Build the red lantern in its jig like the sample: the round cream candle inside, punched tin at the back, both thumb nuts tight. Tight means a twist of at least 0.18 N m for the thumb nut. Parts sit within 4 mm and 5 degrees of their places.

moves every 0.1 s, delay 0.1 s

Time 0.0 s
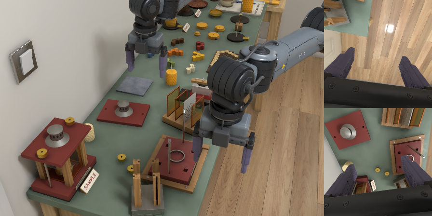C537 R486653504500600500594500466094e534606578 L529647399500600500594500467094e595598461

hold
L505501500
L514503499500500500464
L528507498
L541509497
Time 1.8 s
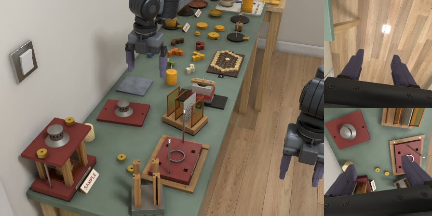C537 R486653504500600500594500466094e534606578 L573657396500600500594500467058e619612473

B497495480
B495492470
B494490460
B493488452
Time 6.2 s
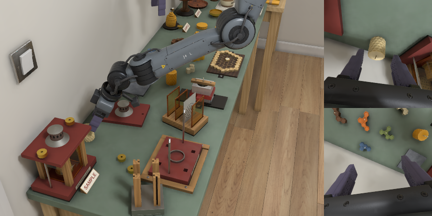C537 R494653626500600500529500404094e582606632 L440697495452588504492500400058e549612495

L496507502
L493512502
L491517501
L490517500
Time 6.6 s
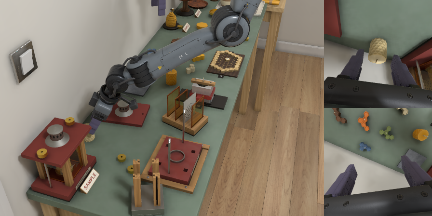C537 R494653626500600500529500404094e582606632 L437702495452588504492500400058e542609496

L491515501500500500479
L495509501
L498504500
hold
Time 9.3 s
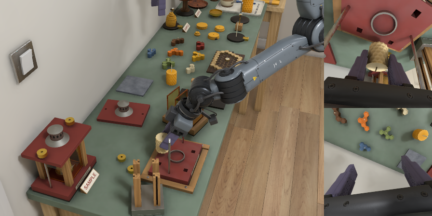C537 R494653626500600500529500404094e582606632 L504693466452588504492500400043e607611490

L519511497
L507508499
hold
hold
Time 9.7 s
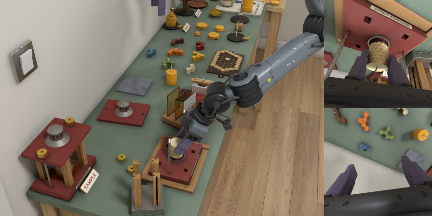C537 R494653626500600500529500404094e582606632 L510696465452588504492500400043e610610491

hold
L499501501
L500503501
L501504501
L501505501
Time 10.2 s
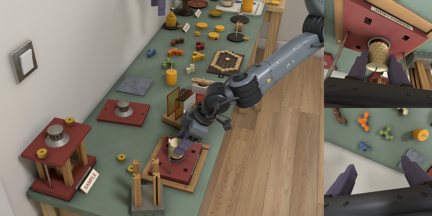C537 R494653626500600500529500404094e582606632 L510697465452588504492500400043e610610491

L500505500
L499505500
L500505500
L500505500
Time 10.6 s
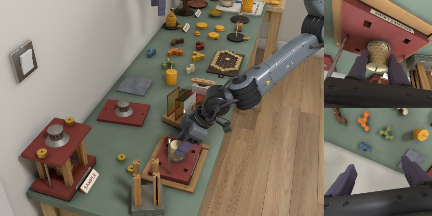C537 R494653626500600500529500404094e582606632 L510700465452588504492500400043e609611491

L500504500
hold
hold
L500500500
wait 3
L500500500500500500515
hold
L500501500
hold
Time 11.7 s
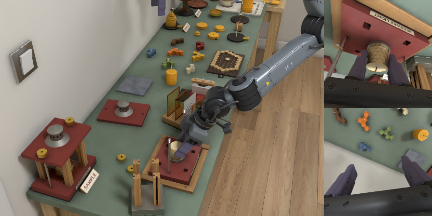C537 R494653626500600500529500404094e582606632 L510700465452588504492500400043e609611491

hold
hold
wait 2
L500499500
hold
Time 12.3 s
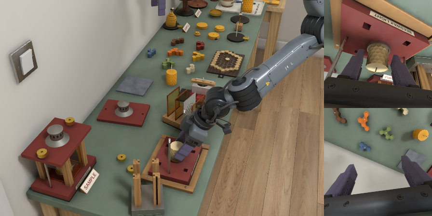C537 R494653626500600500529500404094e582606632 L510701465452588504492500400058e609611491

L502496500
L506489499
L509481499
L509476499501498500500
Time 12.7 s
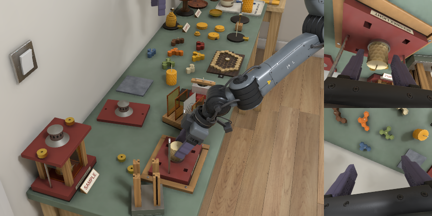C537 R494653626500600500529500404094e582606632 L511697465452588504492500400058e612609491

L506475499504493500500
L502480497509483498500
L498485494515472497475
L495486490519463496500
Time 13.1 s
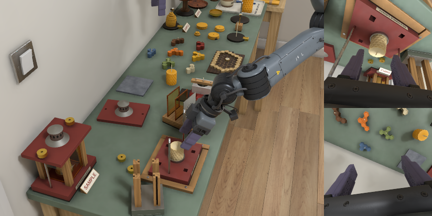C537 R494653626500600500529500404094e582606632 L514688464453588504505507400058e615609494

L495484484520459494500
L492477477520457492500
L489474471519456491500
L487479470518456490500
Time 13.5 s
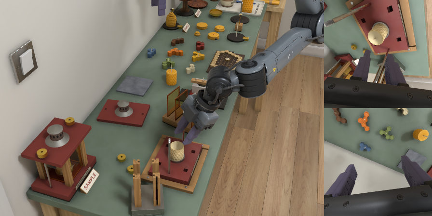C537 R494653626500600500529500404094e582606632 L511678456460592503568532434033e596616503

L487487472517455490500e431507504
L486493473515454490500e437501505
L485496476514453490500e451498501
L483495478512453491500e468498494
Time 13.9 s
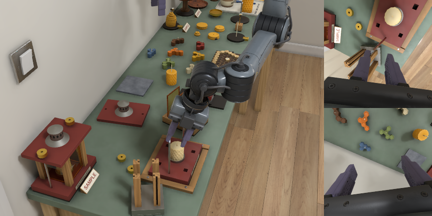C537 R494653626500600500529500404094e582606632 L506674445470595502595530492033e574617504

L481495479510453491500
L480496481508453491500
L477495484507452491500
L475495488506452491500
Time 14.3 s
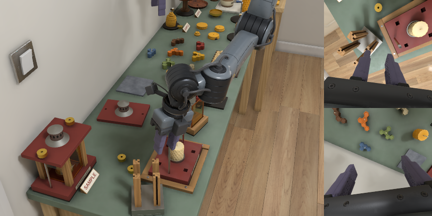C537 R494653626500600500529500404094e582606632 L496671435484599501572510569033e562616497

L472498491504453491500
L470505495502455492500
L473511498500462493500
L481515500500476496500
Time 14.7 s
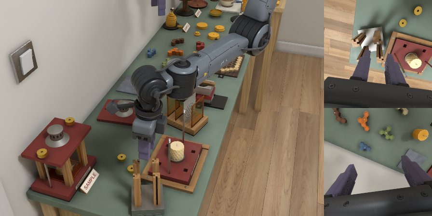C537 R494653626500600500529500404094e582606632 L485672432496600501518500598033e557614488

L490513500500488498500
L496507500
L499502500
hold
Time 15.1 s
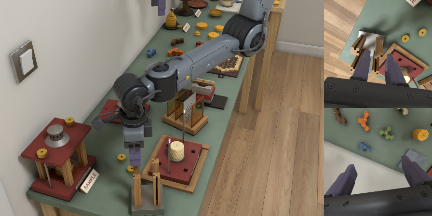C537 R494653626500600500529500404094e582606632 L480677432500600501494500600033e553611483

hold
L500503501
L500507502
L500511502e499500504
L500513500
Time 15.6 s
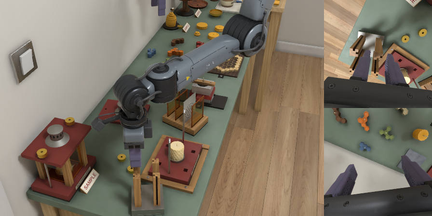C537 R494653626500600500529500404094e582606632 L480679432500600500495500600033e553612484

L500513500
L500511499499500500478
L500507500
L500504500
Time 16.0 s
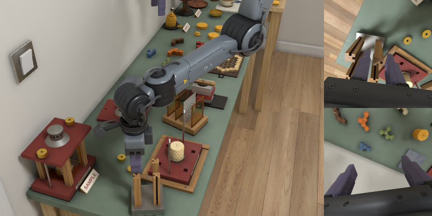C537 R494653626500600500529500404094e582606632 L480684432500600500494500600033e552611484

L500501500
hold
hold
hold
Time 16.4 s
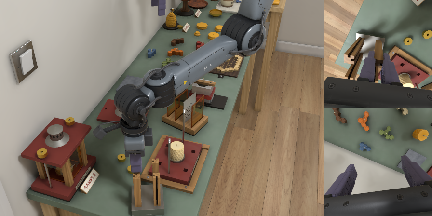C537 R494653626500600500529500404094e582606632 L480685432500600500495500600018e552611484

L500500500500500500492
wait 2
L500491500
L500481500
L501473502
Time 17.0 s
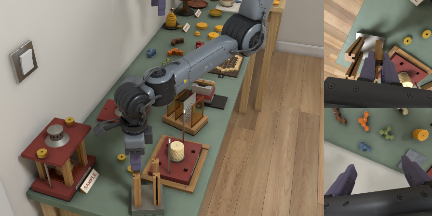C537 R494653626500600500529500404094e582606632 L480682432500600500495500600018e552611484

L503469506500502500500
L509474515500507500500
L515484525500511500500
L521496537501515499500
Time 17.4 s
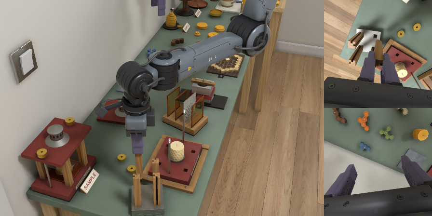C537 R494653626500600500529500404094e582606632 L482670437499600499502501600018e556613487

L525505544501519499500
L524511541500518500500
L520514533500514500500
L511516521501509500500
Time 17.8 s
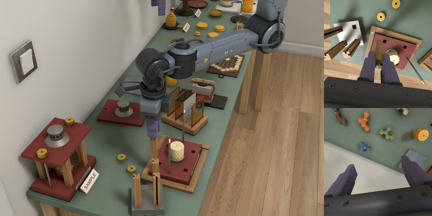C537 R494653626500600500529500404094e582606632 L493673454500600499527501596018e570617498

L505517510501505500500
L502511503500502500500
L501504501
hold
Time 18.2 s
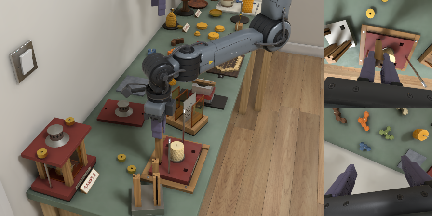C537 R494653626500600500529500404094e582606632 L495678459500600500534500594018e575617501

hold
L500501500
L499503500
L499504499
L500505499
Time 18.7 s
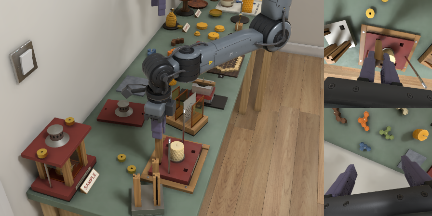C537 R494653626500600500529500404094e582606632 L495679459500600500534500594018e575617501

L500505500
L500505500
L500505500
L500506500
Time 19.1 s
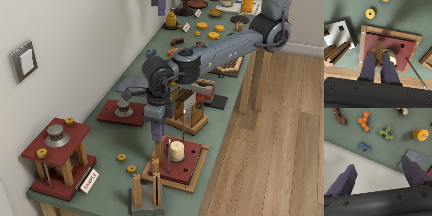C537 R494653626500600500529500404094e582606632 L495681459500600500534500594018e575617500

L500505500
L500505500
L500505500
L500505500
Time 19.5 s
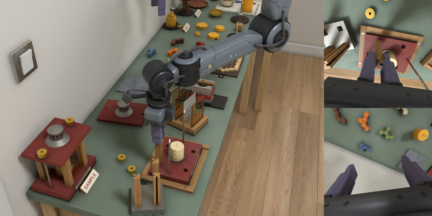C537 R494653626500600500529500404094e582606632 L495684459500600500534500594018e575617500

L500504500
hold
hold
R500499500 L500500500
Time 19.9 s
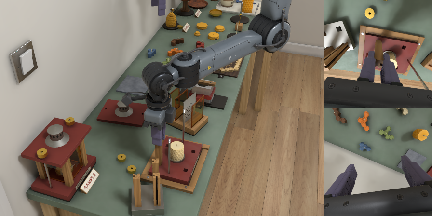C537 R494653626500600500529500404094e582606632 L495685459500600500534500594018e574617500

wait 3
L500500500500500500511
L500501500
hold
hold
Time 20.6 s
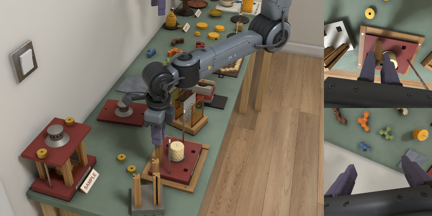C537 R494653626500600500529500404094e582606632 L495685459500600500534500594019e574617500

hold
hold
hold
hold
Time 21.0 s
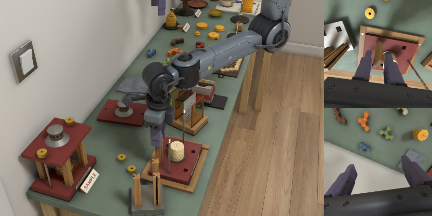C537 R494653626500600500529500404094e582606632 L495685459500600500534500594029e574617500

hold
L500499500
L500495500
L500487500
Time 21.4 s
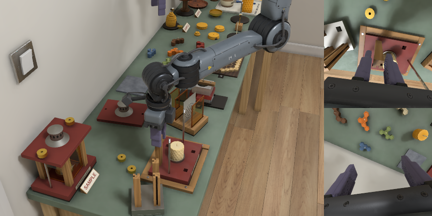C537 R494653626500600500529500404094e582606632 L495685459500600500534500594029e574617500

L500477499500499500500
L500469496500498500500
L499469488500496500504
L495478473500492500500
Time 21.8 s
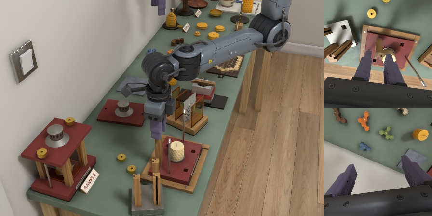C537 R494653626500600500529500404094e582606632 L495673457500600500531500595029e574617500

L492489459500488500500
L489499446500485500500
L491505442500483499500
L499507444500484500500
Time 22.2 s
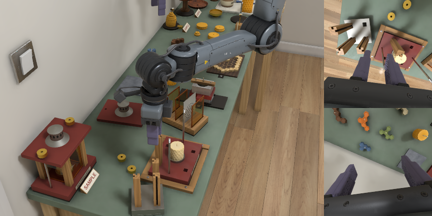C537 R494653626500600500529500404094e582606632 L491670438500600500512500599033e562615490

L506510454500487500500
L509516471499491500500
L506516486499496500500
L503509496
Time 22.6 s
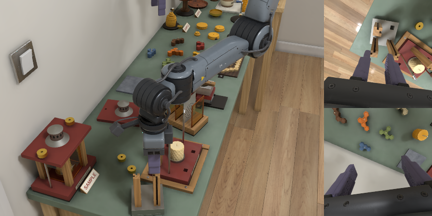C537 R494653626500600500529500404094e582606632 L493675420500600500495500600033e558613483

hold
hold
hold
hold
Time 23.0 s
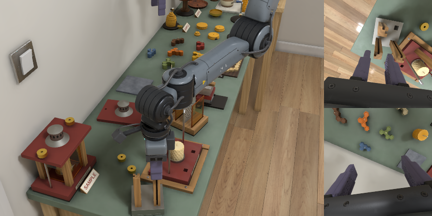C537 R494653626500600500529500404094e582606632 L493677420500600500495500600033e558613483

L500504500
L501508500
L501511500
L500513500
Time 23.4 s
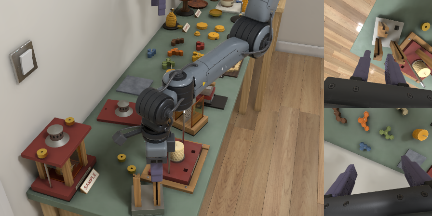C537 R494653626500600500529500404094e582606632 L494679420500600500495500600033e558613483

L500513500
L500511500500500500478
L500507500
L500503500
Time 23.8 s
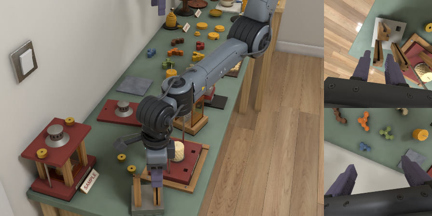C537 R494653626500600500529500404094e582606632 L494684420500600500495500600033e557612483

L500501500
hold
hold
hold
L500501500500500500492
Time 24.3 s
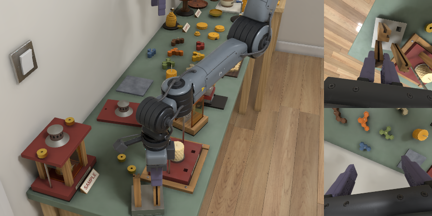C537 R494653626500600500529500404094e582606632 L493685420500600500495500600018e557612482

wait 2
L500492500
L501483501
L502475502
L505473504500501500500
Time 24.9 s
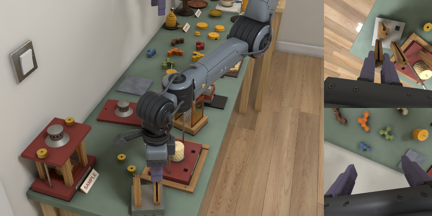C537 R494653626500600500529500404094e582606632 L494678420500600500495500600018e558613484

L514482512500503500500
L525494523500506500500
L533501535500509500500
L536502542500510500500
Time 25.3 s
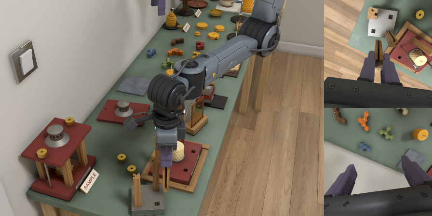C537 R494653626500600500529500404094e582606632 L502673427499600499501501600018e565615489

L534503546501511499500
L530503549501511499500e536499539
L524502552500511500500
L520503553500511500500
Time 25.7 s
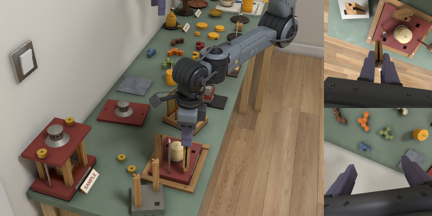C537 R494653626500600500529500404094e582606632 L517674451500600499520501598018e587616510

L515503551501510500500
L509504545501508500500
L505508530501505500500
L502511515500503500500
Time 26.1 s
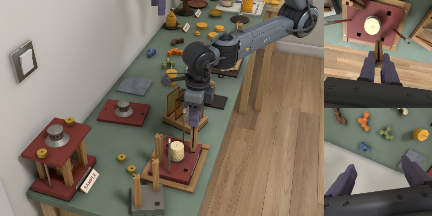C537 R494653626500600500529500404094e582606632 L522676470500600500532500595018e599614515

L500507506
hold
L500500499
hold
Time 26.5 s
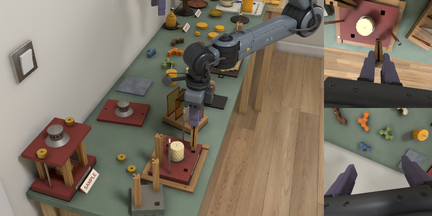C537 R494653626500600500529500404094e582606632 L522678472500600500533500594018e602613515

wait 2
L500501500
L500503499
L500505499
L500505499
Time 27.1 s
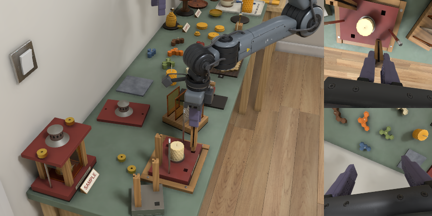C537 R494653626500600500529500404094e582606632 L522679472500600500533500594018e601613515

L500505500
L500505500
L500505500
L500505500
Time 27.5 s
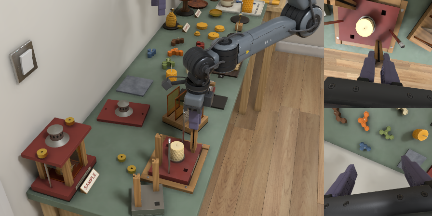C537 R494653626500600500529500404094e582606632 L522681472500600500533500594018e601613515

L500505500
L500505500
L500505500
L500505500
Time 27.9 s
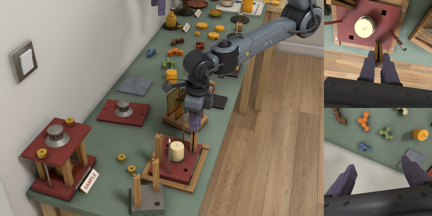C537 R494653626500600500529500404094e582606632 L522684472500600500533500594018e601613514

L500504500
hold
hold
R500499500 L500500500
hold
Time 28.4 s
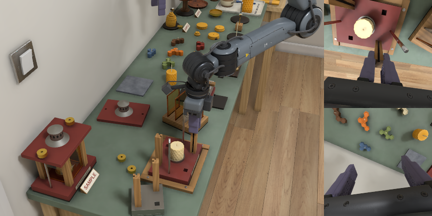C537 R494653626500600500529500404094e582606632 L522685472500600500533500594018e601613514

R500499500
hold
L500500500500500500511
hold
hold
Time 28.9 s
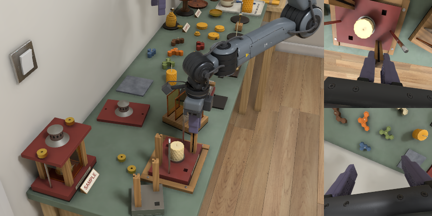C537 R494653626500600500529500404094e582606632 L522685472500600500533500594018e601613514

hold
hold
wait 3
L500496500
L500487500
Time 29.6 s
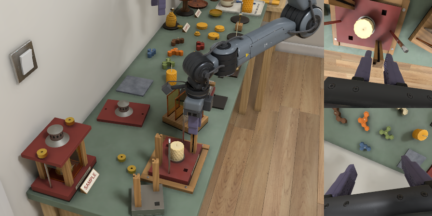C537 R494653626500600500529500404094e582606632 L522684472500600500533500594029e601613514

L499478499
L498470497500502500500
L494469492500507500504
L487477483500516499500
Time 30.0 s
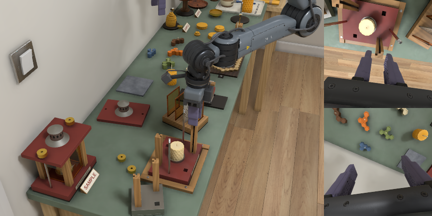C537 R494653626500600500529500404094e582606632 L521672470500600499538501593029e600613515

L478487471500525499500
L469497460500534500500
L464502454501540500500
L463504451500543500500
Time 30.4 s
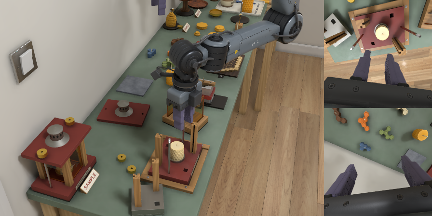C537 R494653626500600500529500404094e582606632 L508670454500600500577500564033e580617508

L464505452500541500500
L469507458500536500500
L476509467500529500500
L486514480499518500500
